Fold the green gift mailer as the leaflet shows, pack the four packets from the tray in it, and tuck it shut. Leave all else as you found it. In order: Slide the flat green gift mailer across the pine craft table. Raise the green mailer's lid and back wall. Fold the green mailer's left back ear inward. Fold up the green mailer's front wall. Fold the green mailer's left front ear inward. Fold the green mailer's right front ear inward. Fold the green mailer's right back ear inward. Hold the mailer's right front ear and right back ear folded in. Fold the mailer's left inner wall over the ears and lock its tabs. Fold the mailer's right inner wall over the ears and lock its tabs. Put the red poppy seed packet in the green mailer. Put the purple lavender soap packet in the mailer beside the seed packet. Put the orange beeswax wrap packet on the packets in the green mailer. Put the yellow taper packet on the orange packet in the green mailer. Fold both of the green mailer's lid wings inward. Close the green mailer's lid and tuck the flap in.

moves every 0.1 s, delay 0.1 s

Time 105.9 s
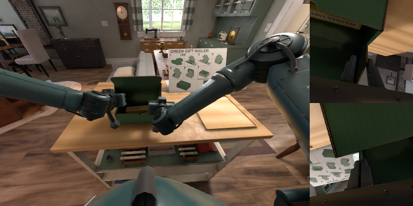C540 R510582352498532595400495500002e571519308 L461574344494557582401504490024e399508280

L494476473482511507500
L489471476480517512500
L483471484481522516500
L479471493483526519516
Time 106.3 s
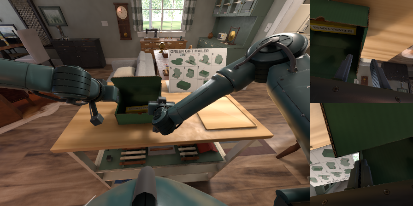C540 R510582352498532595400495500002e571519308 L457564333498576565401489510040e392501265

L480471502484529519500
L484471509485531518500e498505502
L492471521484533517500e509503517
L499472533484535516500e525496530
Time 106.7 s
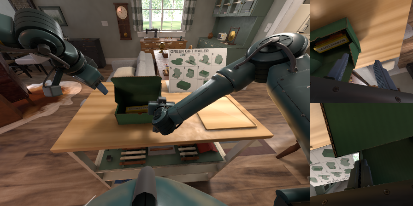C540 R510582352498532595400495500002e571519308 L450551335500589547421471554056e391501265

L509473540484537514500e538492538
L516477539485536513500
L531488530489529510500
L546500518494521506500
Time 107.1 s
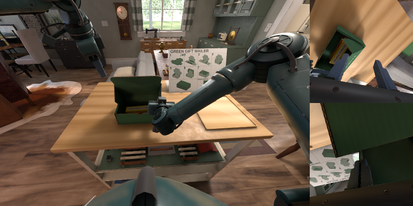C540 R510583352498532595400495500002e571519308 L455540351500597524466477591056e411499282

L552507511497515504500
L552509508498512503500
L545508507498510502500
L535506505498507501500
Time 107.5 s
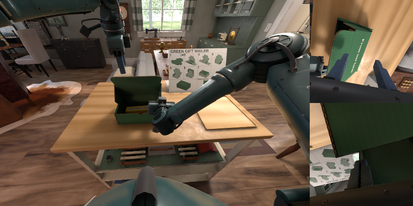C540 R510583352498532595400496500002e570519308 L479543356499598518491482598056e429501292

L520504503499504500500
L507502501
hold
L499499500501500500500
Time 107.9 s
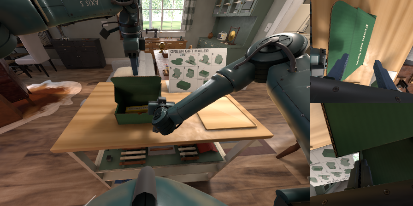C540 R510583352498532595400495500002e571519308 L485545356499599517494483598056e434502293

hold
L500500500
L501506494e496497497
L502513486500501500500
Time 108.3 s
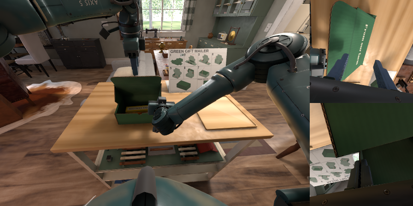C540 R510583352498532595400495500002e571519308 L485545356499598518495482598056e433501293

L502518481
L502521480500500500497
L501526484
L501531490
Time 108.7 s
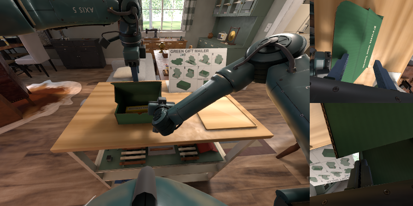C540 R510583352499530595400496500002e570520308 L486553348499598518495482598052e427501291

L500533499
L500531507499500500493
L500525512503500500500
L499518514507500500500
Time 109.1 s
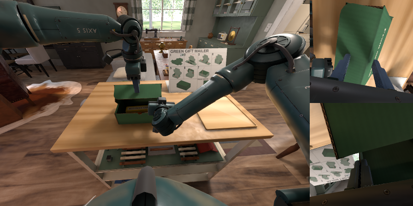C540 R510583352499531595400496500002e570520308 L486565350499598520495480598045e426506294

L499512510506500501500
hold
L500503503501500500488
hold
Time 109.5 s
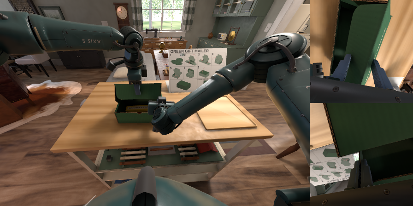C540 R510583352499532595400496501002e570519308 L485567352499597525495475597039e426506294

hold
hold
hold
hold
R499499500501500500520
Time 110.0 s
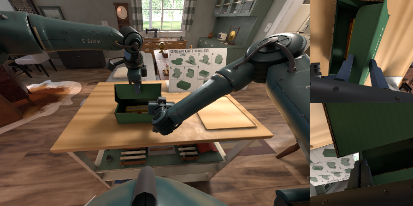C540 R510583352499531595400496500002e570520308 L485567353499597525495475597035e426506294

hold
hold
hold
R501500495497499500500
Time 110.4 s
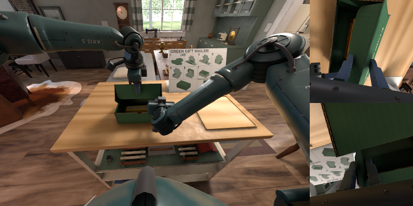C540 R510582352499531595400496500022e570520308 L485567353499597525495475597035e426506294

R503498484491497498500
R504494474486496497500
R504492466482497497500e517477488
R508490464479498497518
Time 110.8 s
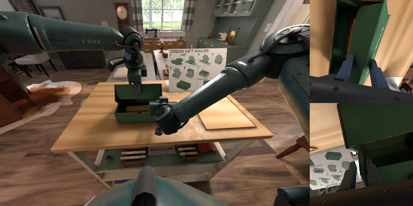C540 R512579339496552586400500496022e576513305 L485567353499597525495475597035e426506294

R517489469478499498500
R529488478478500499540
R543487489479500499537
R552489500481500499500e562499463 L500504499502500500500
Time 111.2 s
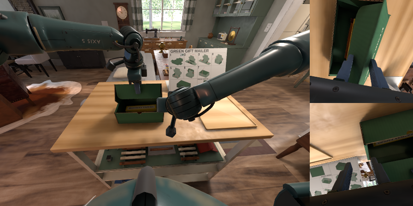C540 R524574332497573568400500495050e596507294 L486567352499597525495475597035e426506294

R554492509481500499500 L500509495508500501500
R549493512481500499500 L500513491514500501500e493489491
R539496511484500500500 L500516490516500501500
R528497508489500499500 L500516490517500501500
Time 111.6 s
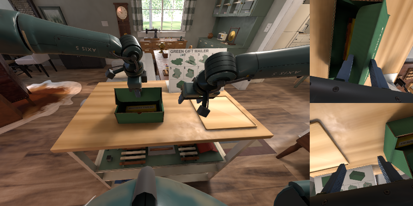C540 R544571336497589546400499495069e615511281 L485571349498590543496457590035e423502291

R513499504495500499500 L500516492516500501500
L501513493513500501500
L501507496506500500500
hold
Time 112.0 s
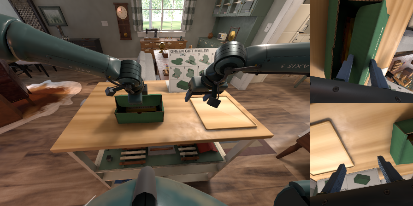C540 R548571336498591542400500495069e616512280 L486576346497581559496441581035e423500289

R501500500 L500501500500500500500
hold
hold
L501508498508500501500
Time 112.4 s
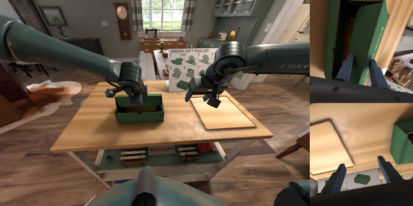C540 R548571336498591542400500495069e616512280 L486576346497581559496441580035e423500289

L502515495514500501511
L503516492506500500500
L502513490495500499520
L500510490487500499500e498500500
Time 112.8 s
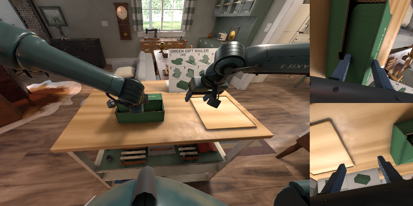C540 R548571336498590543400500495069e616512280 L486582343497576565496434575056e425502291

L500507490481500499519
L501505488479500499500
L501506488479500499513
L501509489479500499500
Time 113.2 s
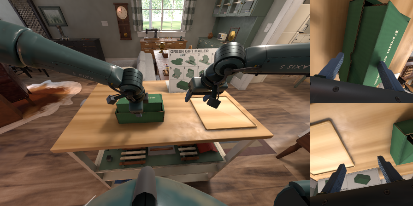C540 R548571336498590543400500495069e616512280 L487584338498591541495458591080e424503292

L500512490479500499500
L500514493482500499500
L500514496486500499500
L500509498492500499500
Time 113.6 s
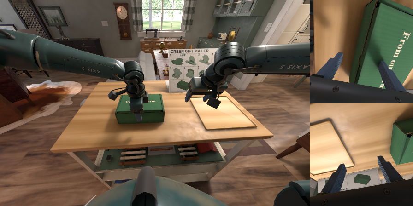C540 R548571336498590543400500495069e616512280 L487590335499599516495484599080e423510295

L500504499
hold
hold
L500488497
L497474493
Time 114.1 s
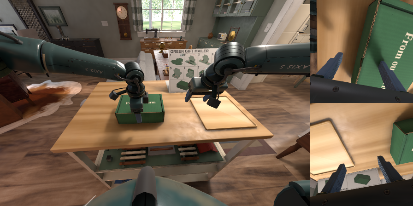C540 R548571336498591542400500495069e616512280 L487589334500599514495486599079e423510295

L485465489
L471466484e471482477
L459474481e462486471
L451482480
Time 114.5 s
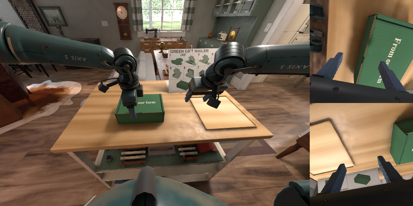C540 R548571336498591542400500495069e616512280 L476575328500599515495485599079e411503285

L448486480
L449487480
L457489483
L468492487
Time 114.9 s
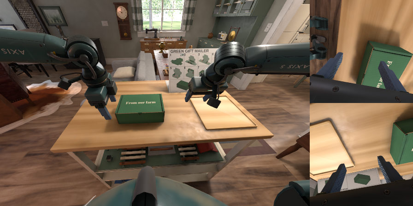C540 R548571336498590543400500495069e616512280 L455569320500599515495485599079e392506271

L482496493
Le498498495
hold
R500500500
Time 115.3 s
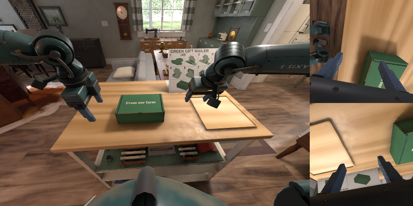C540 R548571336498591542400500495069e616512280 L450568318500599514495486599079e389506267

hold
hold
hold
hold
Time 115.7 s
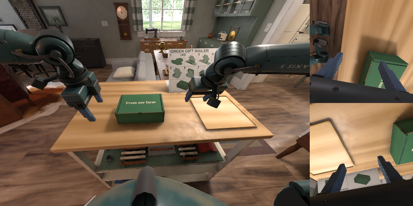C540 R548571336498590543400500495069e616512280 L450568318499599514495486599079e389506267

hold
hold
hold
hold
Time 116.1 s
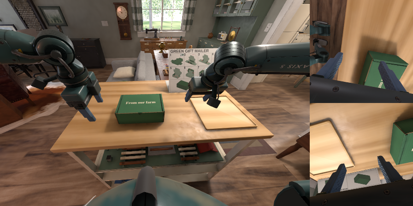C540 R548571336498590543400500495069e616512280 L450568318499599514495486599079e389506267

done
